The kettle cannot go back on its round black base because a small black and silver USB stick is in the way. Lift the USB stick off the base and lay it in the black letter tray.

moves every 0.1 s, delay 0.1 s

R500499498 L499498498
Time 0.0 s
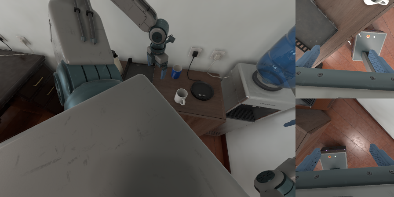C560 R672633275500600500555500417110e602612229 L511618362500600500556500417110e441507375

L499498499
L499498500
L499499502501501499500
L499500504501501498500
R499498499 L498500506501502497500
L498501508501502496500
L498501510502502496500
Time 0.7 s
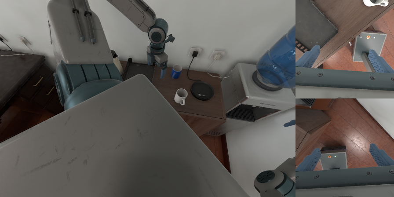C560 R672633275500600500555500417110e601612229 L511618363501600500555500416110e437510375

L499503512502502495500
L499504513503503495500
L501505513503503495500
L501507512503503495500
L502508511503503494500e475563494
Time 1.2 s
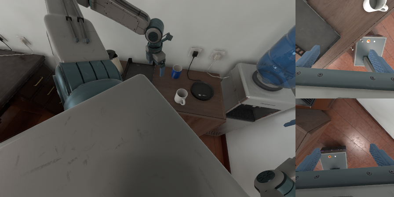C560 R672632275500600500555500417110e602612229 L511620369509600503551498414110e424528375

L503510510502503494500e475575491
L505511509502502494500e479580488
L506513507502502495500e486576486
L508513504502502495500e493576485
L510513502501502496500
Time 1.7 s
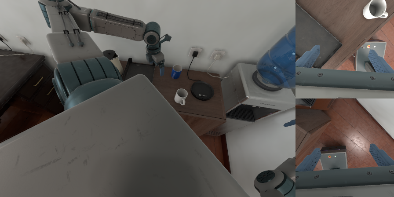C560 R672632275500600500555500417110e602612229 L514625373517598505548496412110e415555372

L512513500501502496500
L514512498500502496500
L514511496500502497500
L514510495500502497500
L514509494500502498500
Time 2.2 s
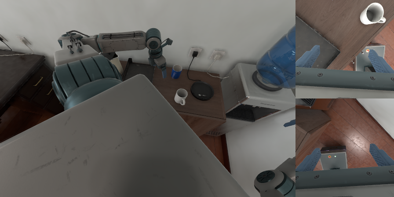C560 R672633275500600500555500417110e602612229 L519631374522597505545494411110e416584365

L512507494500502498500
L511505494
L508503495500501499500
L505501496
L502500497
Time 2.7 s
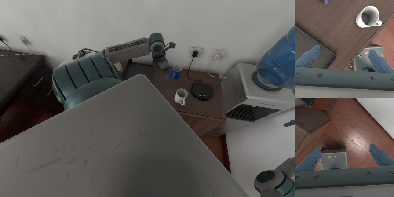C560 R672633275500600500555500417110e602612229 L524634372525597504542493410110e422601359

hold
hold
hold
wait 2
L499497498
hold
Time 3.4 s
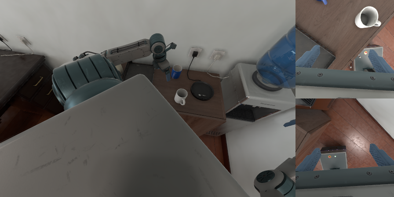C560 R672633275500600500555500417110e602612229 L525635372525597504542493410110e424603358

L498497498
hold
L499498498
hold
hold
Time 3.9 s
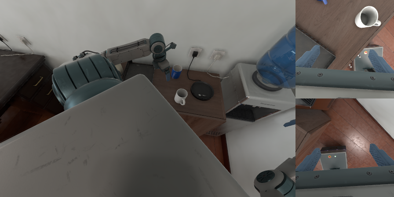C560 R672633275500600500555500417110e602612229 L524634372525597504542493410110e423602358

L509502499500503501460
L521507499501506502460
L537514498501509502460
L550518498501511503500
L559521498502511503460
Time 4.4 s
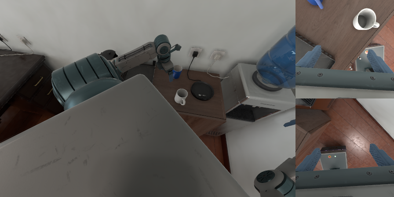C560 R672632275500600500555500417110e602612229 L532637372524597503536494407093e434615353

L563522498502512503460
L563523497502512504466
L562524497502513504500
L562523496502513505500
L562522496502514505500
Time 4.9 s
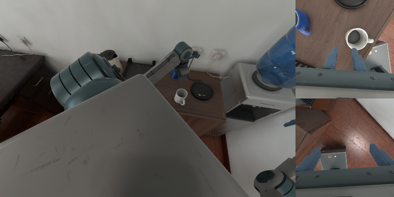C560 R671633275500600500555500417110e601612229 L557648371519598500519496402030e473636335

R499499499 L563521495502514506500
L562522495502513507500
L562523495502513507500
L561524495502513507500
L559527496502513507500
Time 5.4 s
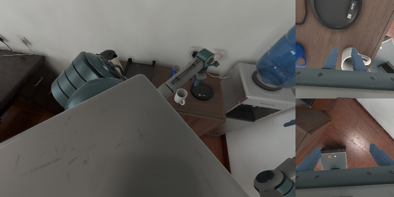C560 R671633275500600500555500417110e601612229 L583657369510600499500499400030e505635323

L556532496502512506500
L548538497502511506500
L539542498502510505500
L525540500
L514535500
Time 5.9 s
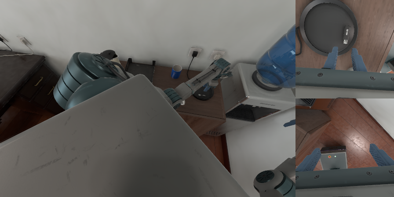C560 R671633275500600500555500417110e601612229 L605672367500600499483499401030e526624319

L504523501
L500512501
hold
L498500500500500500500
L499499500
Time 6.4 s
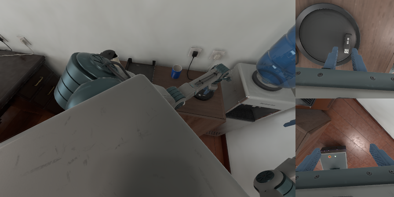C560 R671633275500600500555500417110e601612229 L607680367500600500482500402030e530621319

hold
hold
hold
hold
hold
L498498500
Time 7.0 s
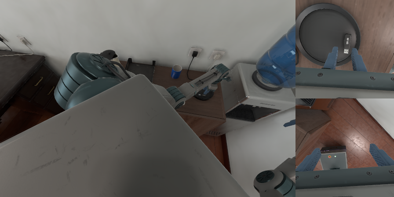C560 R671633275500600500555500417110e601612229 L607680367500600500482500402030e530621320

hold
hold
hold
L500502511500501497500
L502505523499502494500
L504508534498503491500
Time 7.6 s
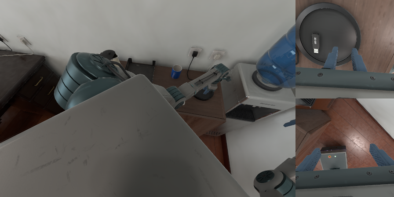C560 R671633275500600500555500417110e601612229 L607680368500600500482500402030e530621320

L505509538498503489500
L504510539498504489500
L505511536498503490500
L504514527499502493500
L504517516
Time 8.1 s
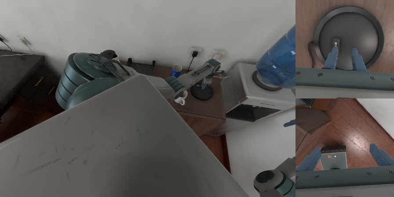C560 R671633275500600500555500417110e601612228 L610685383514599496477500403030e529615332

L503516505
L501511500
hold
L498501498
hold
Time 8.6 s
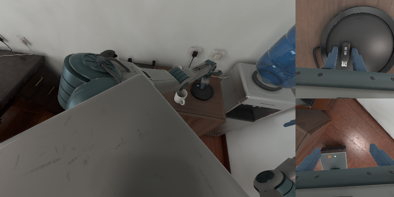C560 R671633275500600500555500417110e601612229 L611691387517599496477500403030e533606337

hold
hold
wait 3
L498497497
hold
L498497497
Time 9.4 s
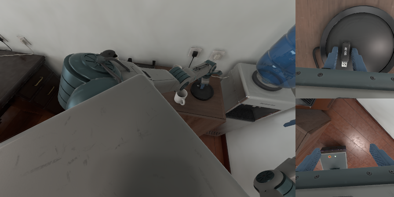C560 R671633275500600500555500417110e601612229 L611691387517598496477500403030e534606337

hold
hold
hold
L498498498500500500470
hold
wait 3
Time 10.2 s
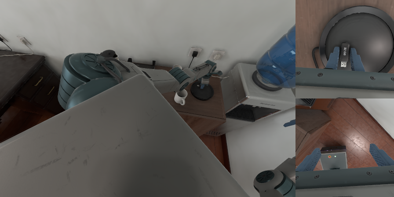C560 R671633275500600500555500417110e601612229 L611691387517599496477500403017e534606337

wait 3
L498486499
L497474499
L493456499
L487444499
L474439500
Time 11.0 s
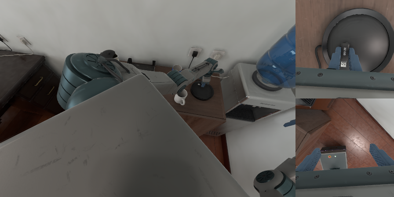C560 R671633275500600500555500417110e601612229 L611685387517599496477500403017e530611335

L460443502
L445457503
L435470505
L429484505
L426492506
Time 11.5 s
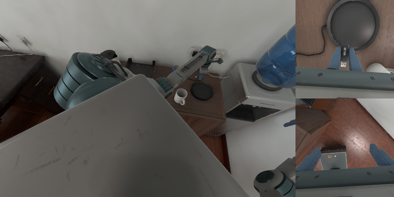C560 R671633275500600500555500417110e601612229 L595664388517598497477501403017e515624335

L425498506
L425499506
L425500505
L425499505
L425499505
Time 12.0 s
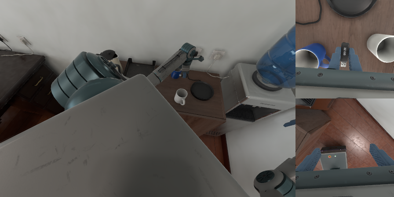C560 R671633275500600500555500417110e601612229 L565663391517598496477500403017e486632340

L426499506
L426499505
L426499505
L426498505
L426498505
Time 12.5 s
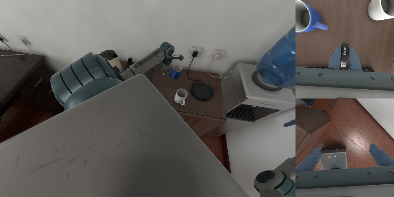C560 R671633275500600500555500417110e601612229 L535663394517598496477500403017e450626348

L426498505
L427499504
L427503504
L430510504
L436523504
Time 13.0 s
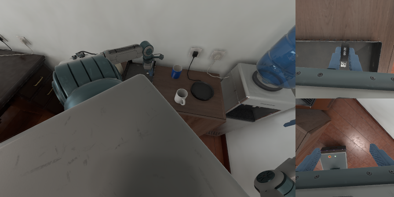C560 R672633275500600500555500417110e602612229 L504664397517598496477500403017e416596357

L445536504
L459550503
L473558502
L486556499
L494547498
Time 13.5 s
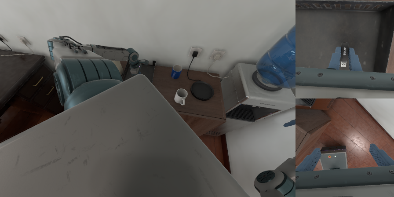C560 R672633275500600500555500417110e602612229 L484677399517598496477500403017e406584356

L499533497
L500520498
hold
L500503499
hold
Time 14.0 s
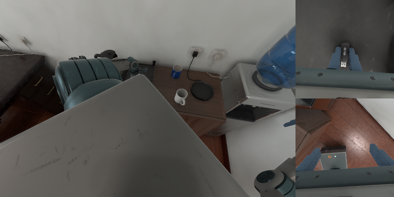C560 R672633275500600500555500417110e602612229 L481694399517598496477500403017e409602348

hold
hold
hold
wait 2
L501498499
hold
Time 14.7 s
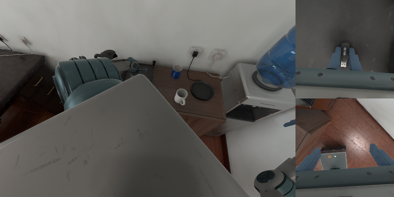C560 R672633275500600500555500417110e602612229 L482694399517598496477500403017e410602347

hold
hold
L499499499500500500533
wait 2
L500499499
hold
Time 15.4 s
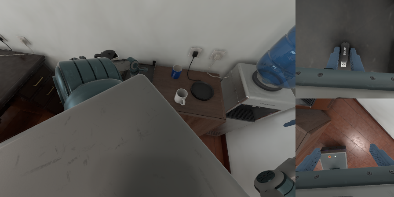C560 R672633275500600500555500417110e602612229 L482694399517598496477500403034e410603347

L500497499
L500490499
L500480499
L501466500
L502455501
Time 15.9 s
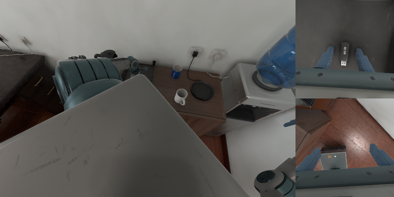C560 R672633275500600500555500417110e602612229 L482691399517598496477500403050e409601348

L504449502499501501500
L507448503
L509454504498501502500
L510462504
L507476502
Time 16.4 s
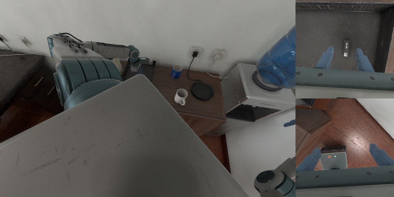C560 R672633275500600500555500417110e602612229 L485672401515599495476499403050e407579360

hold
hold
hold
hold
hold
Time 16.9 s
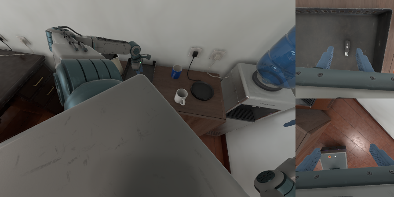C560 R672633275500600500555500417110e602612228 L486668402515599494476498403050e408574363

hold
hold
hold
hold
hold
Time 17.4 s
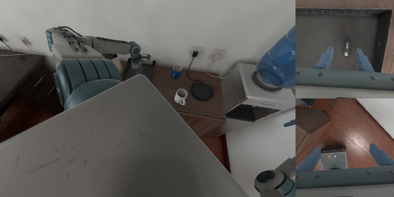C560 R672633275500600500555500417110e602612228 L486668402515599494476498403050e408574363

hold
hold
hold
hold
hold
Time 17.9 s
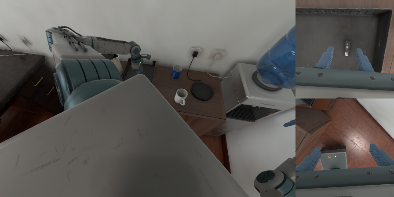C560 R672633275500600500555500417110e602612228 L486668402515599494476498403050e408574363

done
